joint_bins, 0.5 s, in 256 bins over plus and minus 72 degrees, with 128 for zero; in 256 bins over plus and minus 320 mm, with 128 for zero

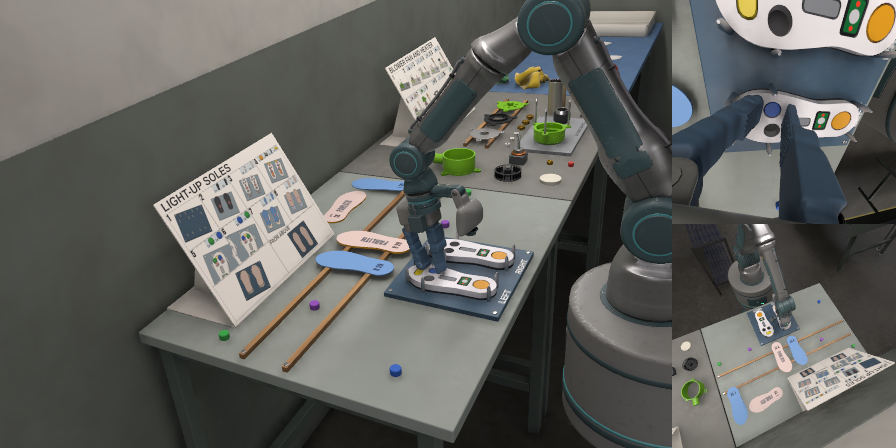R joints -18 24 118 4 50 -78, 421 136 847, -21 -2 -98, -98 -6 21, 27. Torso joints 79. Base. Camera -283 1122 1594, 63 -62 -46, -73 -67 -10

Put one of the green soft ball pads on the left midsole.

144 124 121 123 138 114 77 128 128 128 128
